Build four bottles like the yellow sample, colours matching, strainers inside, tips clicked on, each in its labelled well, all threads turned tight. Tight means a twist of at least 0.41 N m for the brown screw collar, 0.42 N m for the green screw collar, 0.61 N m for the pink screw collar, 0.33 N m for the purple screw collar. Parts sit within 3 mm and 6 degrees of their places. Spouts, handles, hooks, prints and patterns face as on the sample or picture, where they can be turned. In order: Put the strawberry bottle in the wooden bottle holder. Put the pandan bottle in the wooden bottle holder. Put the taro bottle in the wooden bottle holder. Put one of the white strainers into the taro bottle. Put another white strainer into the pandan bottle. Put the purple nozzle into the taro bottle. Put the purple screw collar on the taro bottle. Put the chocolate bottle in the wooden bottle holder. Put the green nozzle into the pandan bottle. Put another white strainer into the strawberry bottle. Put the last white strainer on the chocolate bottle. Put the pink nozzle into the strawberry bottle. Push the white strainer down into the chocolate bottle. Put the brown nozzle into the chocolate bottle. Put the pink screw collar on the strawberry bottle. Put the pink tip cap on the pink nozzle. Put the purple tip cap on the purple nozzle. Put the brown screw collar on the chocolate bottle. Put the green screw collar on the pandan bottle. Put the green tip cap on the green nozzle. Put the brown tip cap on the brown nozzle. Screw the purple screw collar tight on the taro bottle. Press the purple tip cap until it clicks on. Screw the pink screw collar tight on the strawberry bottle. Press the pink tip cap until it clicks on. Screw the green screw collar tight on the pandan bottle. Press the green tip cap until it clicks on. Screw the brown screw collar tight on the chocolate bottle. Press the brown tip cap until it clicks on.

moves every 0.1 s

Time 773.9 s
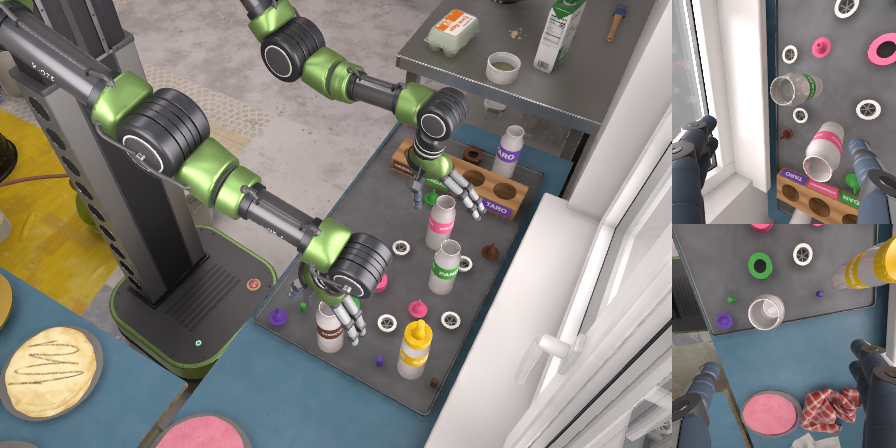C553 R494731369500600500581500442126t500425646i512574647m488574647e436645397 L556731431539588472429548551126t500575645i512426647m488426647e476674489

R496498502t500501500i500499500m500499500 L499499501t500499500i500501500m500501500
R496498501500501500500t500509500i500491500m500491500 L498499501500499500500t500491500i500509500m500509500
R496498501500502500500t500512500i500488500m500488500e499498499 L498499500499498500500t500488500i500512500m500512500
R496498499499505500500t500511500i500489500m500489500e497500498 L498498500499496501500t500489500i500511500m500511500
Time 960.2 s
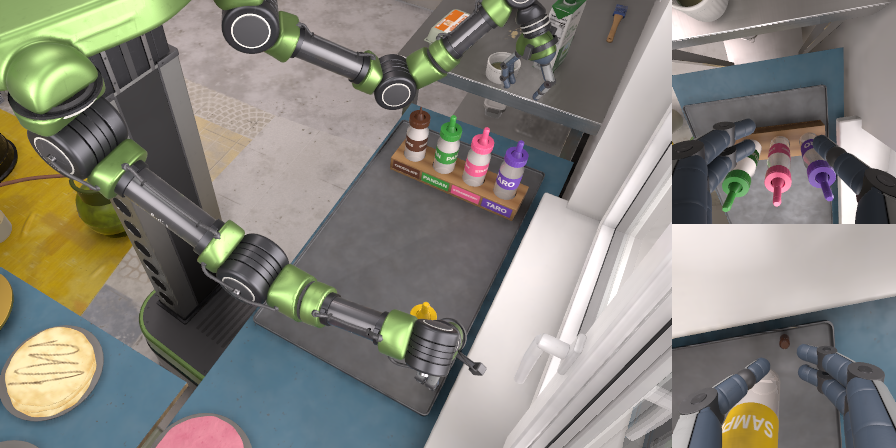C553 R548768358500600500442500419027t500477645i512521646m488521647e460717384 L610721516500600500572500431057t500538645i512463646m488464647e531721521

hold
hold
R498503500
R498507499
R498515499
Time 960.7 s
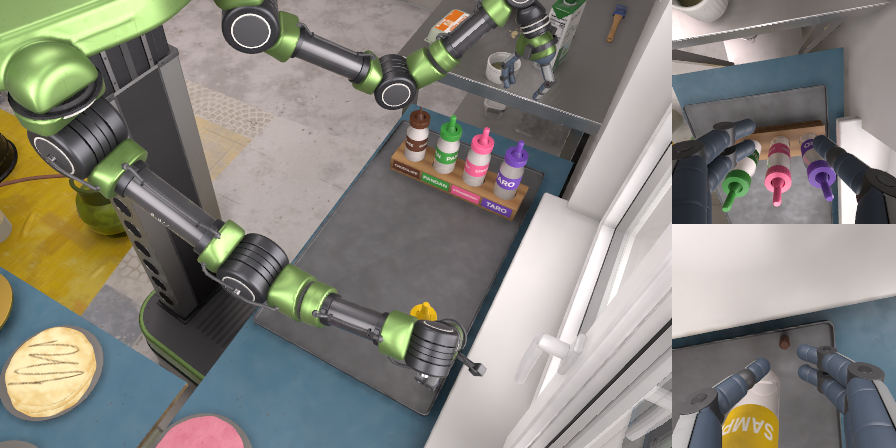C553 R548769358500600500442500419027t500477645i512521646m488521647e460717384 L610721516500600500572500431057t500538645i512463646m488464647e531721521

R498521499
R499524499
R499524500
R498519500
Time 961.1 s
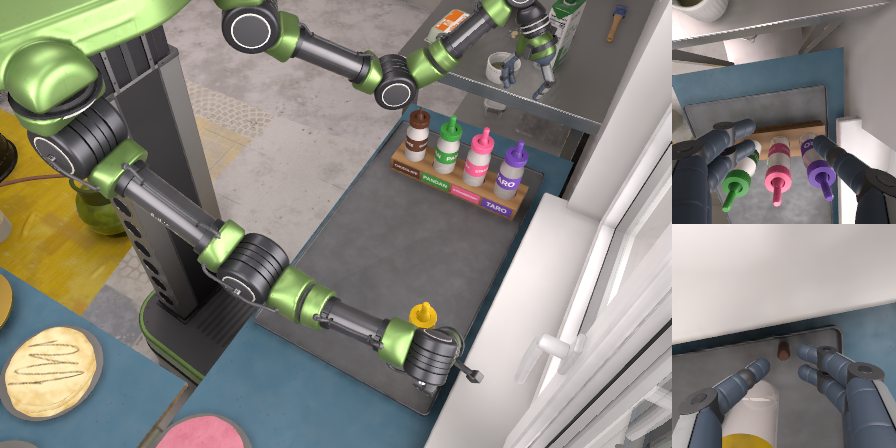C553 R548776358500600500442500419027t500477645i512521646m488521647e461716384 L610721516500600500572500431057t500538645i512463646m488464647e531721521

R498513500t500503500i500496500m500496500
R498507500t500511500i500490500m500490500
Rt500504499i500496499m500496499
R498500501499501500500t500501500i500498500m500497500
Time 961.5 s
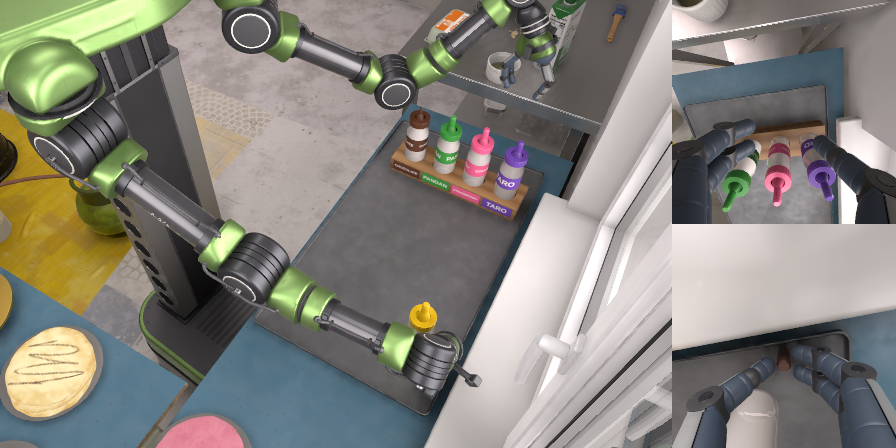C553 R548780358500600500442500419017t500483645i512516647m488516647e461715383 L610721516500600500572500431057t500538645i512463646m488464647e531721521

Rt500504500i500496500m500496500
Rt500508498i500494499m500493498
Rt500501501i500498500m500497500
Rt500501499i500498499m500498499
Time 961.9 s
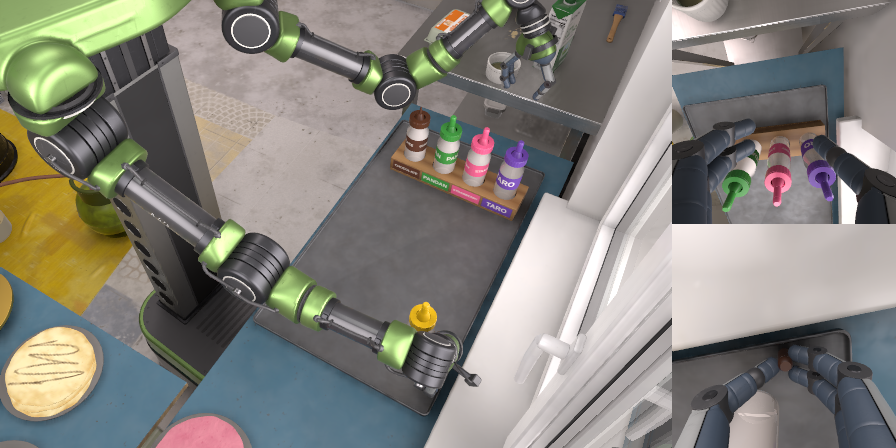C553 R548780358500600499441499419007t500487644i512513646m488511646e461716384 L610721516500600500572500431057t500538645i512463646m488464647e531721521

Rt500508497i500492497m500494498
R498499500500501500500t500517492i500486495m500487495
R498498500t500519491i500484494m500485494
R498496500t500515492i500483492
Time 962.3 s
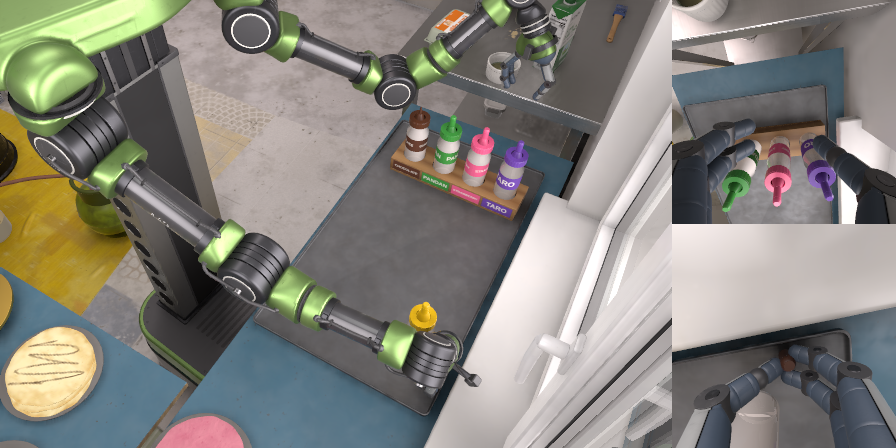C553 R548780358500600499440499420000t500492642i512514647m488502642e461716384 L610721516500600500572500431057t500538645i512463646m488464647e531721521

R498491500t500511496i500481492m500495498
R498480500t500508497i500484493m500498499
R497468500t500506498i500485494m500499500
R498452502t500506498i500487495m500500501
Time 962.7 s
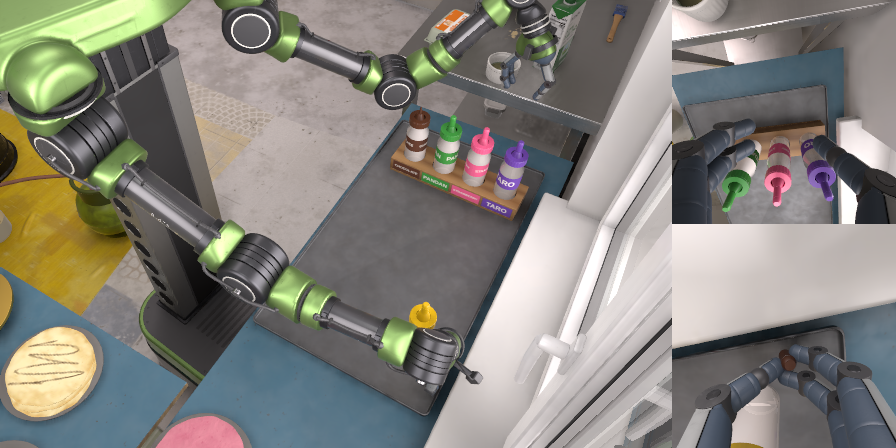C553 R548775358500600499440499420000t500492643i512514647m488501642e460717384 L610721516500600500572500431057t500538645i512463646m488464647e531721521

R499441504t500504499m500501501
R502433509t500503499i500489495m500502500
R505430515t500502499i500490496m500503500
R508432524499500501500t500501500i500492497m500503501
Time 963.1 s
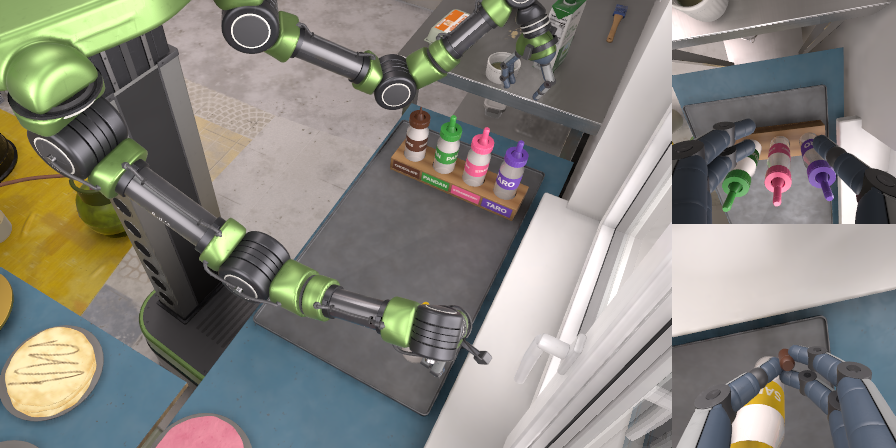C553 R549759359500600499440499420000t500490644i512513647m488502643e462715385 L610721516500600500572500431057t500538645i512463646m488464647e531721521

R511437534499500502500i500491497m500503502
R514448546498501503500t500504499i500490497m500501501
R516460556498501503500t500505498
R517473564497501502500m500499500
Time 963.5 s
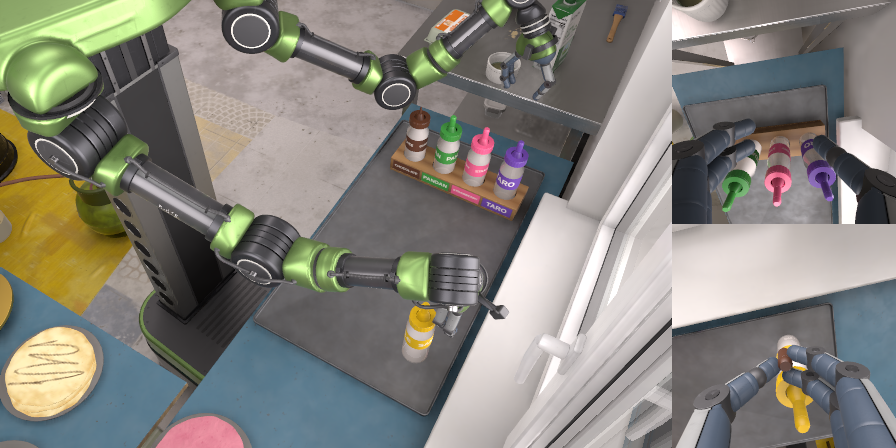C553 R553738373497600497440496420003t500489645i512512647m488505645e468709390 L610721516500600500572500431057t500538645i512463646m488464647e531721521

R516482569497501502500t500504498i500493497
R514487572497502501500t500503499m500501500
R511490574t500502500i500494498
R507491575499503500500m500502501
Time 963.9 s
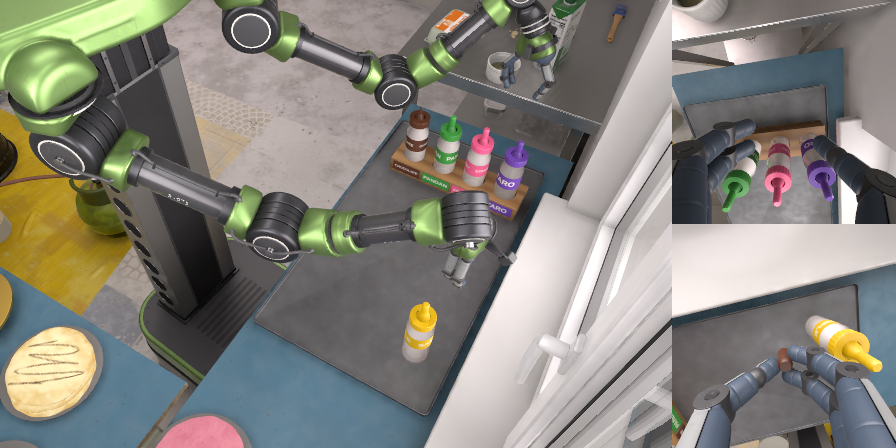C553 R558733392496600494439493421003t500488645i512512647m488505644e472708403 L610721516500600500572500431057t500538645i512463646m488464647e531721521

R504491576499503500500
R501491575499503499500 L499499498500501500500
R499492576500503499500t500502499i500495498m500501500 L500498497500504500500
R495492575501503499500i500496498m500501500 L502498494500508500500
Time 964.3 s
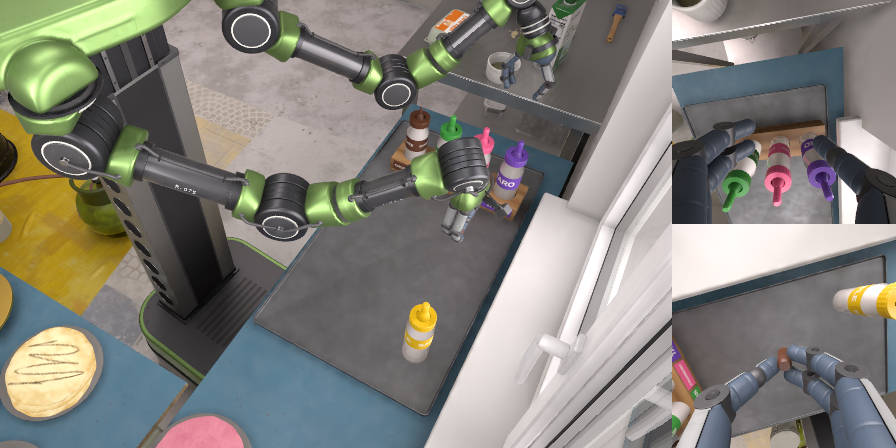C553 R560730420496600493436492424004t500488645i512511647m488506645e473710416 L610721516500600500571500430057t500538645i512463646m488464647e531721521

R492492575501504499500t500501500i500497499m500502501 L504497492500512500500
R489492574501504498500 L505498490500514500500
R486492574502504498500t500502499m500501500 L505498490500515500500
R483492574503504498500 L503498491500513500500
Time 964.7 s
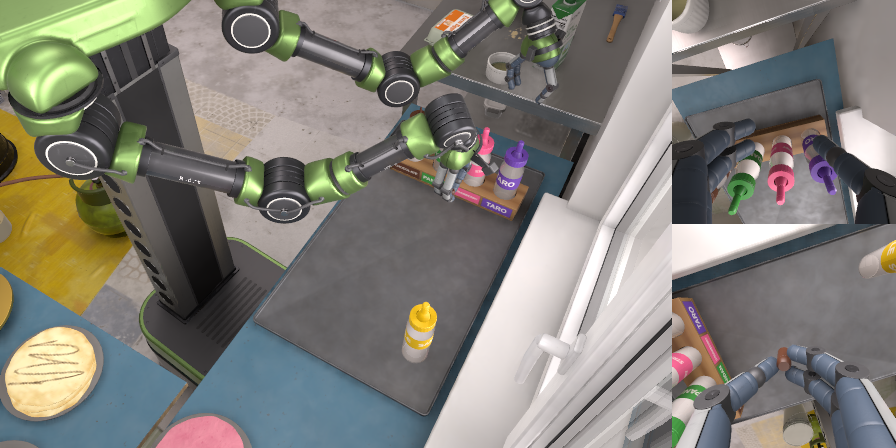C553 R558728444497600494433494426006t500487646i512512647m488508646e472713428 L612721513500600500561500421057t500538645i512463646m488464647e533718520

R480492573503504498500t500502499i500497499 L502498494500510500500
R479492569503504498500 L500498496
R478493564504503498500t500503499i500495498m500499500
R481495550t500504499
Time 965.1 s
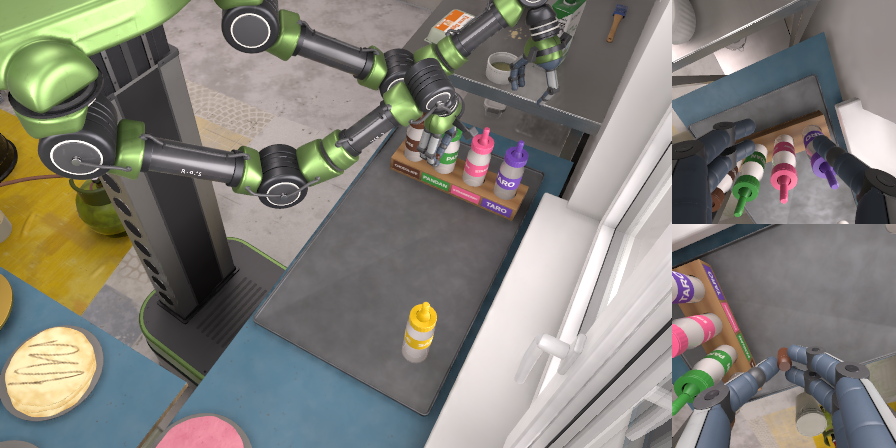C553 R552726467499600497429497429006t500487645i512512647m488508645e469716440 L613721511500600500554500416057t500538645i512463646m488464647e534716520

R485496535503502499500m500498500
R491497519
Rt500503499
Rt500502499i500496498m500501500
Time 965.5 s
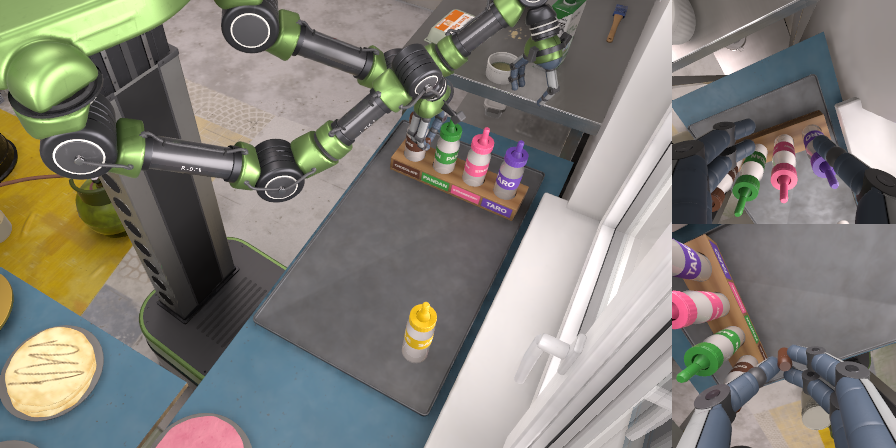C553 R549725476500600500428500430004t500488645i512512647m488506645e467717444 L613721511500600500553500415057t500538645i512463646m488464647e534716520

Rt500501500i500497499
Rm500502501
hold
Rt500501499
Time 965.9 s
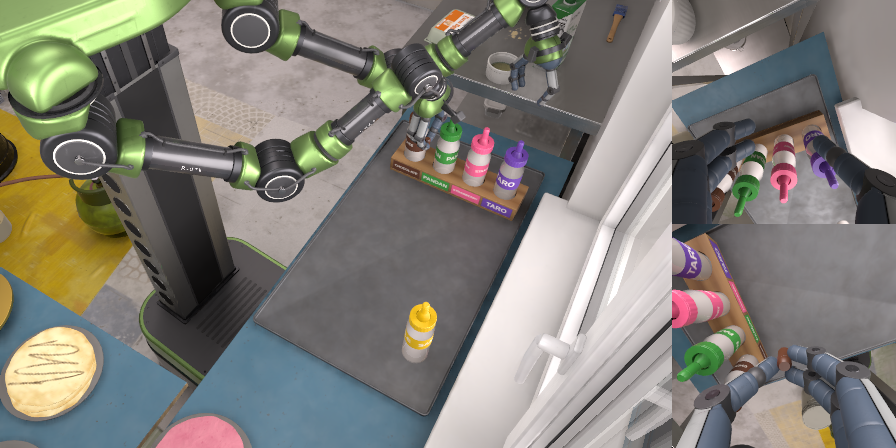C553 R549725476500600500428500430006t500487646i512512647m488508646e467717444 L613721511500600500554500416057t500538645i512463646m488464647e534716520

Ri500498499m500501500
hold
R498500500t500501500e499497500 L499500500e499497500
Rt500503499i500496499m500499499e498495500 Le497496499
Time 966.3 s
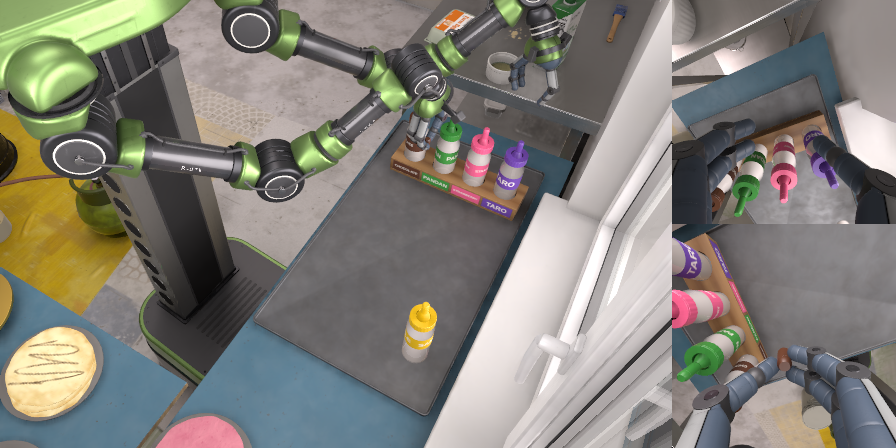C553 R549725476500600500428500430006t500487645i512512647m488508646e467717444 L613721511500600500554500416057t500538645i512463646m488464647e534716520

Rt500505498i500494498m500497499e496493499 Le496494499
Rt500506498e496491499 Le495492499
Rt500505498e495489499 Le494491499
Rt500504499i500494498e494487498 Le493489499
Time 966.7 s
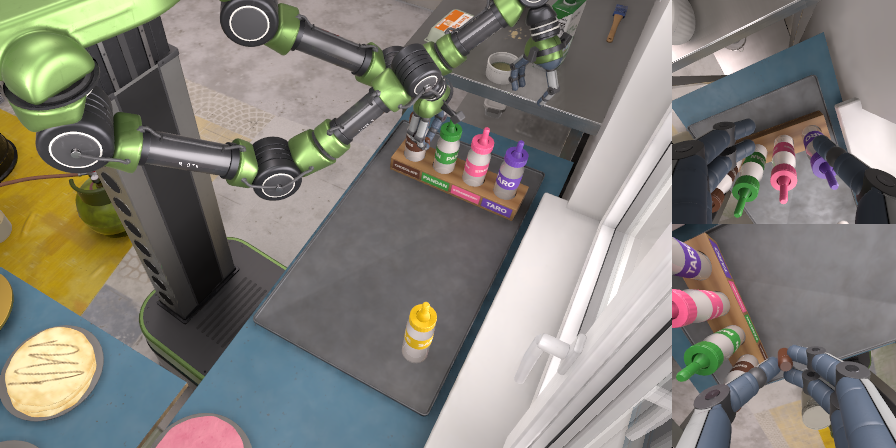C553 R549725476500600500428500430004t500489645i512512647m488506645e465715444 L613721511500600500554500416057t500538645i512463646m488464647e533714520

Rt500503499i500495498e493486498 Le492488499
Rt500502499m500501500e493485498 Le492487499
Re493484498 Le492486499
Rt500501500i500496499e493484498 Le492485499
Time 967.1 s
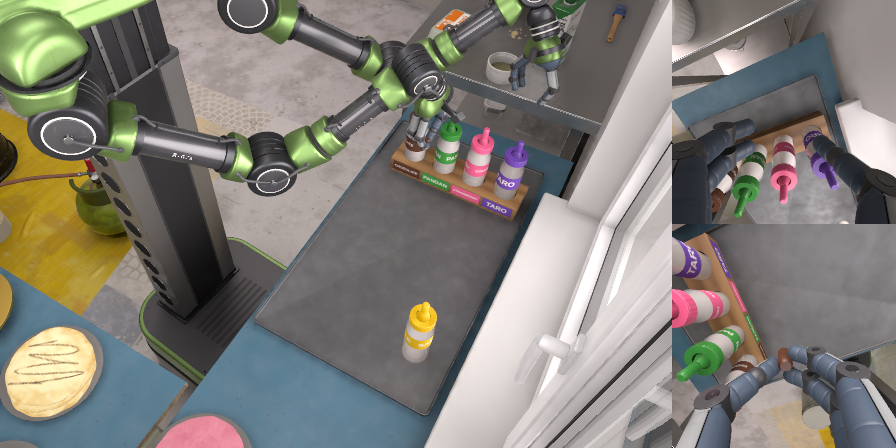C553 R549725476500600500428500430004t500488645i512512647m488506645e463711443 L613721511500600500554500416057t500538645i512463646m488464647e530710519

Ri500495498e493483498 Le492485499
Rt500503499i500494498e493482498 Le492484499
Re493482498 Le492484499
R499499500500500499500i500495498e494481498 Le492483499
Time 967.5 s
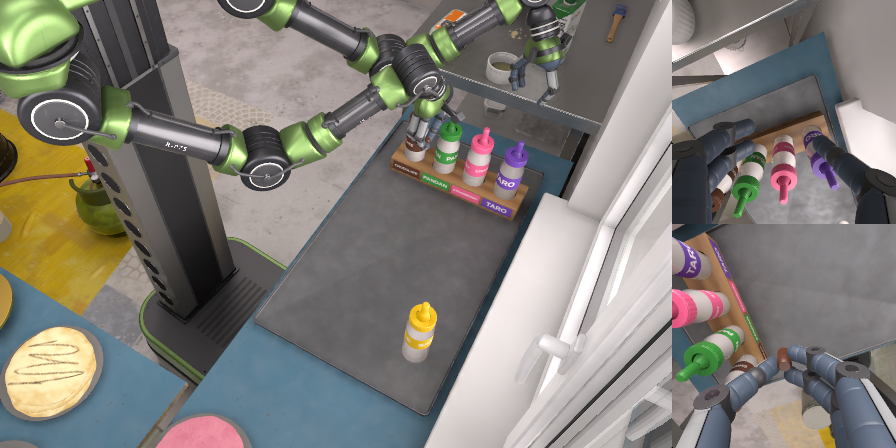C553 R549725476500600500428500430004t500488645i512512647m488507645e460706443 L613721511500600500554500416057t500538645i512463646m488464647e527705519

Re494481498 Le492483499
Re495482499 Le493484499
Re496485499 L498498500e495486499
R498499499e498488499 Le496489499
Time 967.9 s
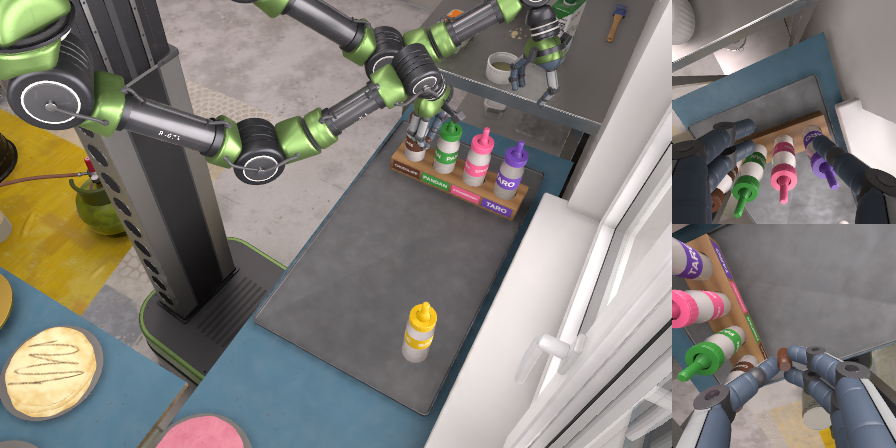C553 R549725476500600500428500430004t500488645i512512647m488507645e458700442 L613721511500600500554500416057t500538645i512463646m488464647e525700519

Re499491499
hold
hold
hold
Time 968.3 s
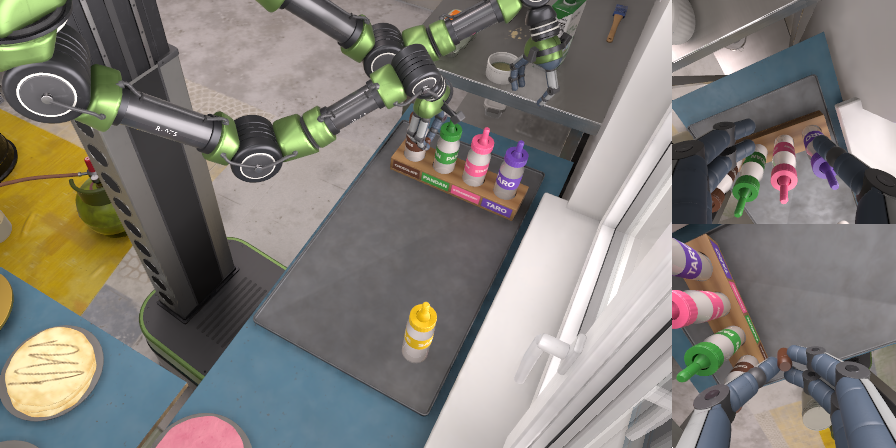C553 R549725476500600500428500430004t500488645i512512647m488507645e457699442 L613721511499600500554500416057t500538645i512463646m488464647e524698519

hold
L498497499 B500501500
R498498499
R497498499 L497498498 B500502500
R497499498 L497499497 B500502500
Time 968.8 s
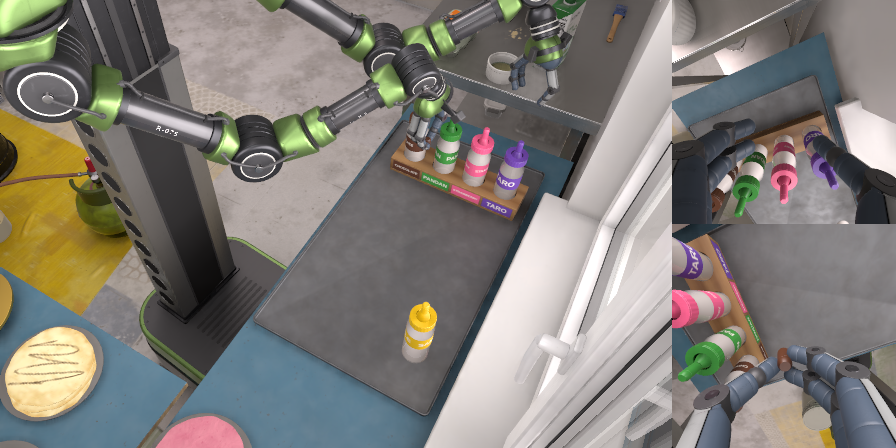C553 R549725476500600500428500430004t500488645i512512647m488507645e457699442 L613721512500600500554500416057t500538645i512463646m488464647e524699519

R496499497 L496499496 B499503500
R496499495 L496499496 B499504500
R495499495 L495498495 B499505500
R495499494 L495498495 B500506500
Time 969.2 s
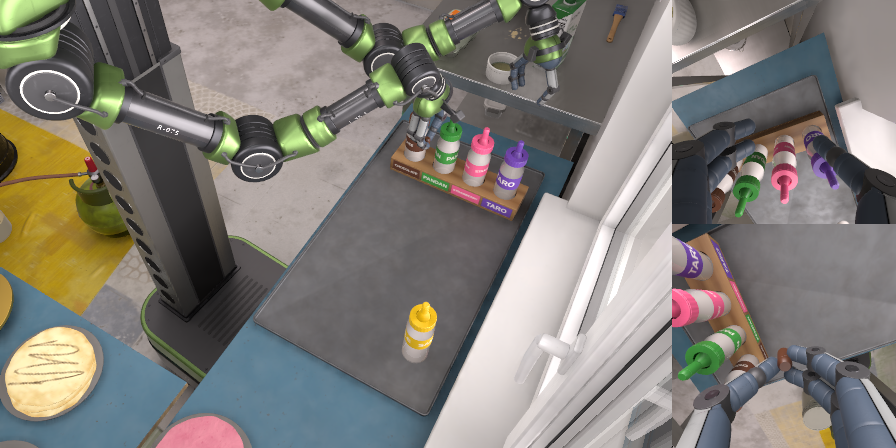C553 R549725477500600500428500430004t500488645i512512647m488507645e457700443 L613721512500600500554500416057t500538645i512463646m488464647e524699520

R495499493 L495499493 B500506500
R495499492 L495499492 B500507500
R494499491 L494499491 B499507500
R493499491 L493498491 B499508500
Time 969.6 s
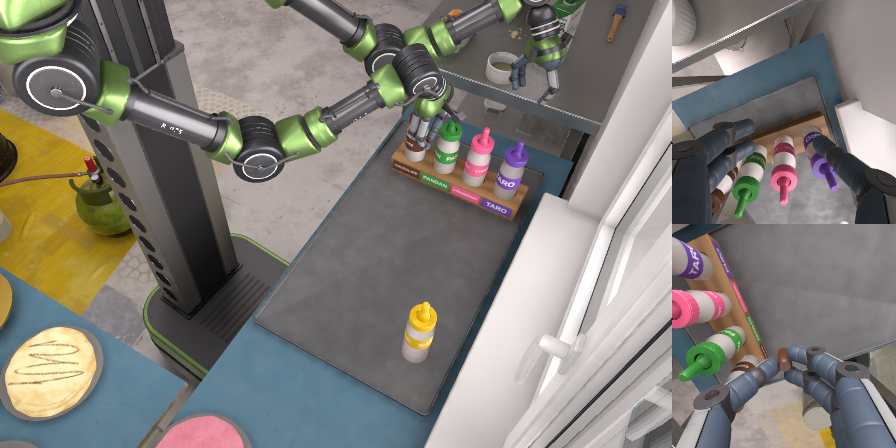C553 R549725476500600500428500430004t500488645i512512647m488507645e458701444 L613721512500600500554500416057t500538645i512463646m488464647e525700521

R492498491 L492498490 B499509500
R492499490 L492498489 B499510500
R493499489 L492499489 B499511500
R492500487 L492499488 B499511500
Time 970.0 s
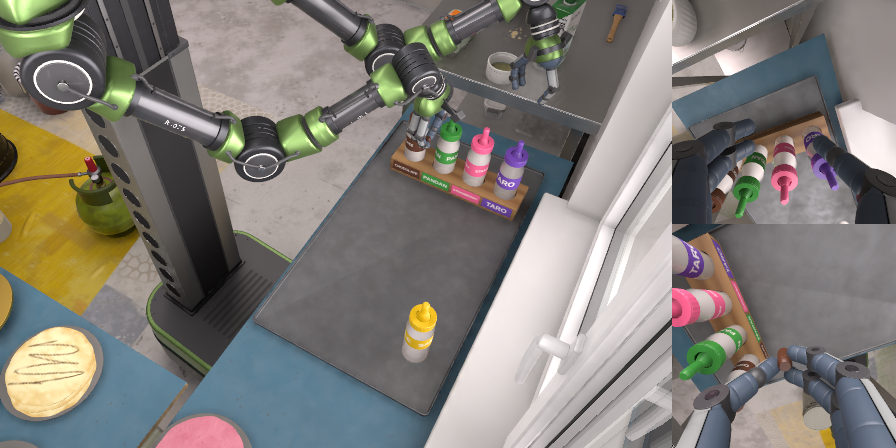C553 R549725477500600500428500430004t500488645i512512647m488507645e458703446 L613721512500600500554500416057t500538645i512463646m488464647e526702523

R492499487 L491499487 B499512500
R491499486 L491499486 B499512500
R490499486 L490498486 B499513500
R490499485 L490499486 B499513500
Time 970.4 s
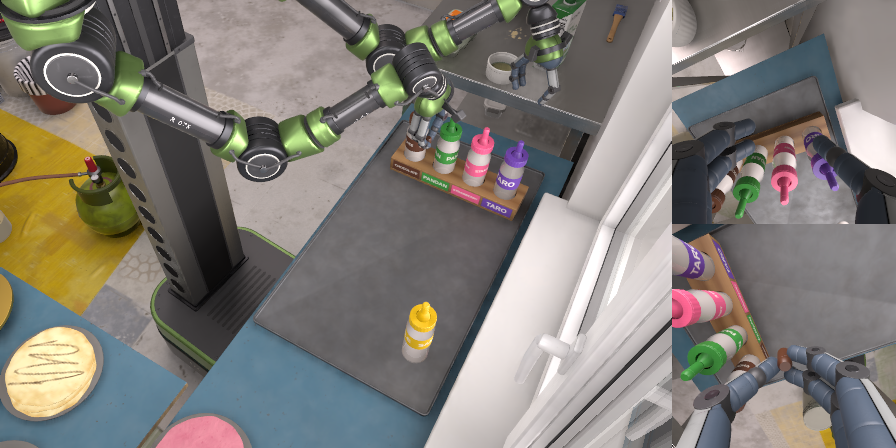C553 R549725477500600500428500430004t500488645i512512647m488507645e459705448 L614721512500600500554500416057t500538645i512463646m488464647e527704525

R489499485 L490499485 B498514501
R489499484 L489499484 B498514501
R489499484 L489498483 B498515500
R489499483 L488498483 B499515500
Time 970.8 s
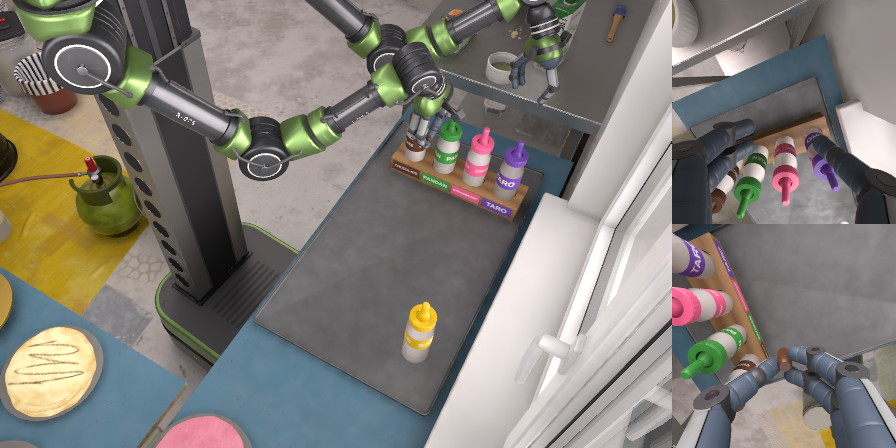C553 R549725477501600500428500430004t500488645i512512647m488507645e460708451 L613721513500600500554500416057t500538645i512463646m488464647e528706528

R489499482 L489499482 B499516500
R489500482 L489499482 B499516500
R488499481 L489499482 B498516500
R487499482 L488498482 B498516500
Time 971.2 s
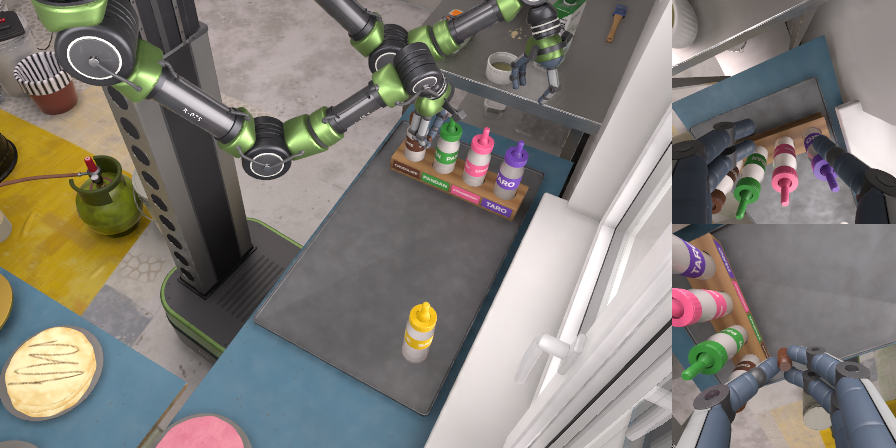C553 R550725477500600500428500430004t500488645i512512647m488507645e461710454 L614721513500600500554500416057t500538645i512463646m488464647e529707531

R487499481 L486499481 B498517500
R487499480 L486498480 B498518500
R488499480 L487499480 B498518500
R488499480 L488499480 B499518500
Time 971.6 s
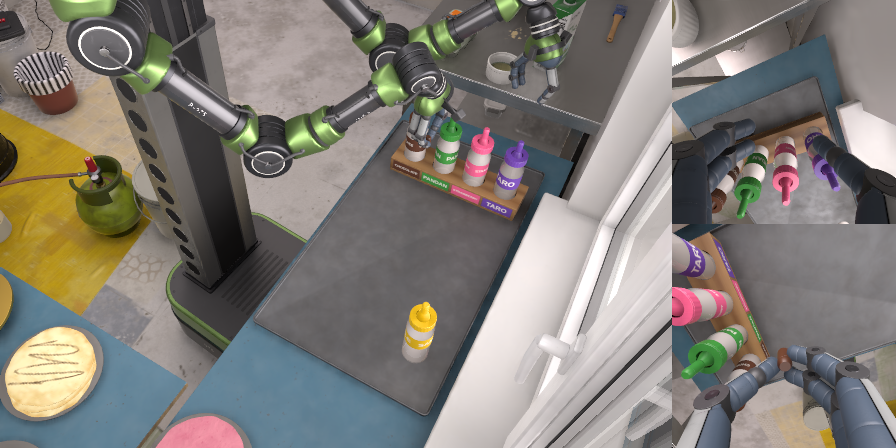C553 R549725478501600500428500430004t500488645i512512647m488507645e462713457 L613721513500600500554500416057t500538645i512463646m488464647e530709535

R487499480 L488499480 B499518500
R487499480 L487499479 B498518500
R487500479 L487499479 B498518500
R486499480 L486498480 B498518500
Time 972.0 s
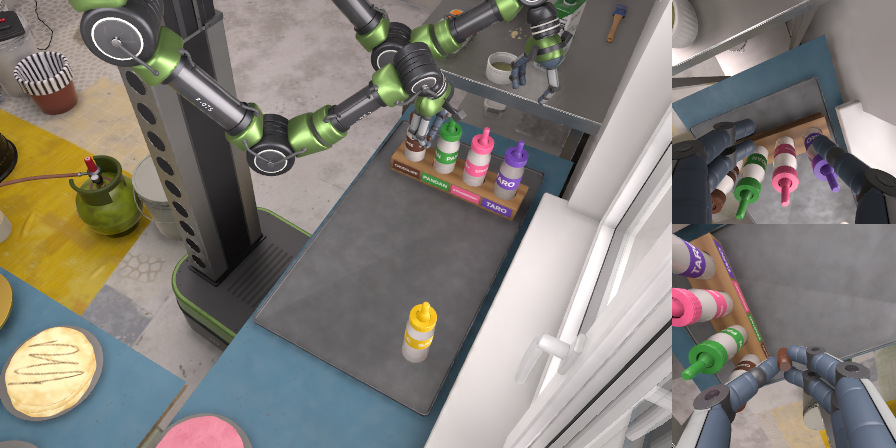C553 R550725477500600500428500430004t500488645i512512647m488507645e463715461 L614721513500600500554500416057t500538645i512463646m488464647e532711539

R486499480 L486498480 B498519500
R487499479 L487499480 B498519500
R487500479 L487500479 B498518500
R487499479 L487500479 B498518500
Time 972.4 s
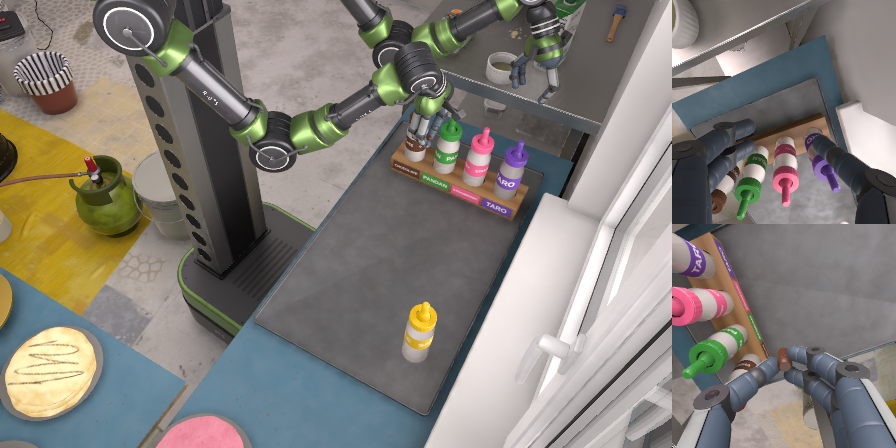C553 R550725478500600500428500430004t500488645i512512647m488507645e464717465 L614721513500600500554500416057t500538645i512463646m488464647e533712542

R487499479 L486499479 B498518500
R486499480 L486498479 B499518500
R487500480 L487499480 B499518500
R487499480 L487499480 B498518500
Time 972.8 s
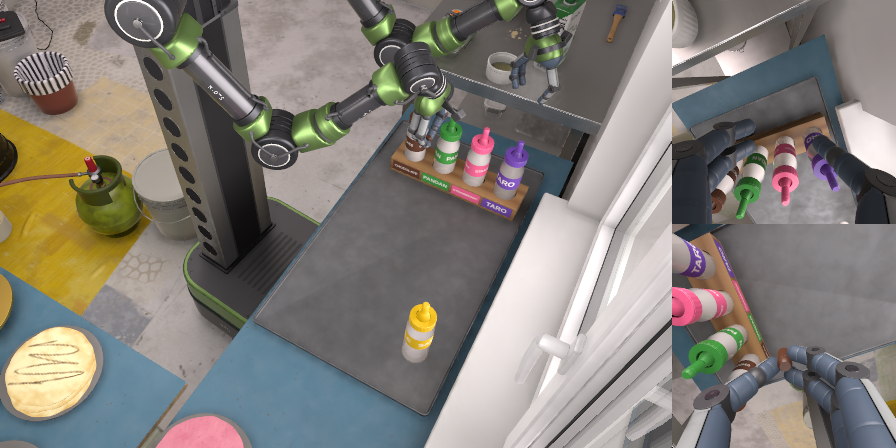C553 R550725477501600500428500430004t500488645i512512647m488507645e465718469 L614721513500600500554500416057t500538645i512463646m488464647e535713546

R488500480 L487499481 B498518500
R487499481 L487499481 B498517501
R487499481 L487498481 B499517501
R488499481 L488499481 B498517500
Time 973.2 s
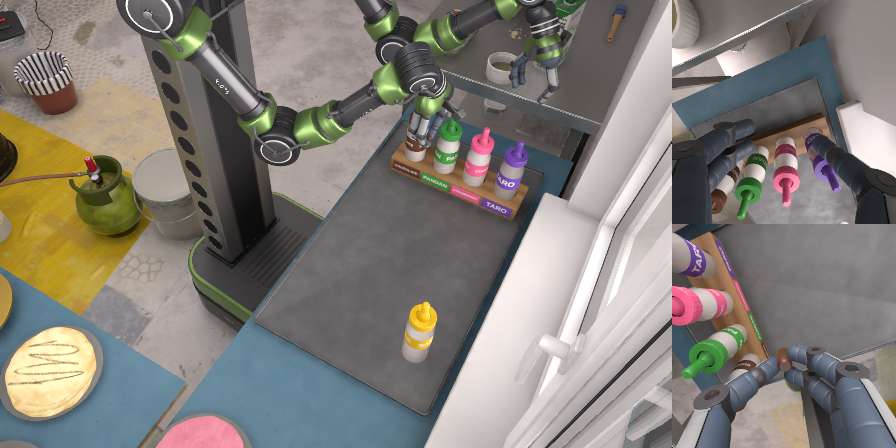C553 R550725478500600500428500430004t500488645i512512647m488507645e467719472 L614721513500600500554500416057t500538645i512463646m488464647e537714550

R488499481 L488499481 B498517499
R488500482 L489499482 B498516500
R488499483 L488499482 B499515500
R488499482 L489499483 B499515500
